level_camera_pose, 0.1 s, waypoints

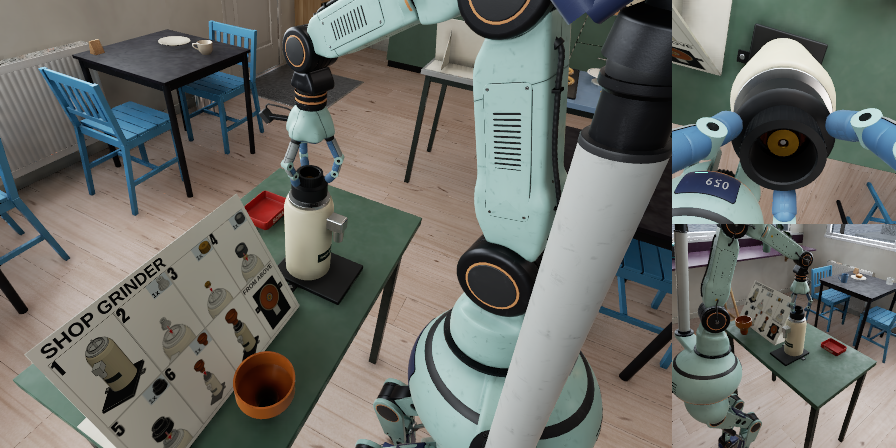R -28 455 706, 1 100 0, 68 -1 74, 64, tips 0 -40 147, 35 20 146, -34 20 147. Base. Camera 742, 4 64 77, 100 -6 0
R493614427501600500568499574064t500500500i500500500m500500500 B500500500

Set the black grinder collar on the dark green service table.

R493614426501600500576499565047t500510500i491495500m505497500
